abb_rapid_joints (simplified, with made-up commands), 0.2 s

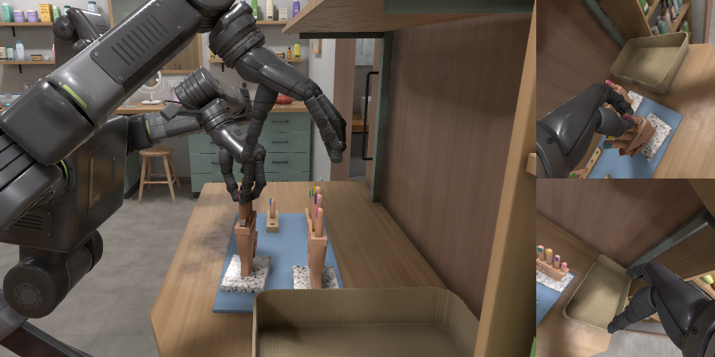R joints 126 58 -75 93 -95 96 -145, 520 -297 345, 1 -1 -100, 100 -1 1, 96, tips 15 -12 123, 21 106 124, 4 106 125, -13 107 122, -28 104 102. L joints 111 5 -76 103 70 -90 67, 429 -97 205, 1 1 -100, -87 49 -1, 6, tips 15 -35 125, 24 -54 126, 6 -57 125, -10 -43 56, -22 -42 51. Torso joints 184. Camera 513 -839 475, -4 95 -30, 100 4 -1
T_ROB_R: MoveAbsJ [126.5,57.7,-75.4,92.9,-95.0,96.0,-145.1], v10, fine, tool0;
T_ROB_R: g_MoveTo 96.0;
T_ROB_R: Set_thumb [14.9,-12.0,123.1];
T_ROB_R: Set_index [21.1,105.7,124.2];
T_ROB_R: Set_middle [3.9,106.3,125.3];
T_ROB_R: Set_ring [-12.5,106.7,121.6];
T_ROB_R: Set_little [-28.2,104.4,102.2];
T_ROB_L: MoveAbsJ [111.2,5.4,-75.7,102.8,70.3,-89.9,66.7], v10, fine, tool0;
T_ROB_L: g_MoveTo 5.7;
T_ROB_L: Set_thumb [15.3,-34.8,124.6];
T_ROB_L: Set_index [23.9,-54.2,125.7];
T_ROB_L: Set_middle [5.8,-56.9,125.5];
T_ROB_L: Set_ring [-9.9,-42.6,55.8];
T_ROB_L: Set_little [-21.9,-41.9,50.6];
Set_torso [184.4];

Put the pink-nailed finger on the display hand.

T_ROB_L: MoveAbsJ [111.1,5.5,-75.8,102.8,70.1,-89.8,66.6], v10, fine, tool0;
T_ROB_L: g_MoveTo 0.0;
T_ROB_L: Set_thumb [16.0,-43.6,121.8];
T_ROB_L: Set_index [23.2,-51.3,124.7];
T_ROB_L: Set_middle [5.5,-51.6,123.5];
T_ROB_L: Set_ring [-10.2,-42.0,56.0];
T_ROB_L: Set_little [-21.4,-41.5,50.8];
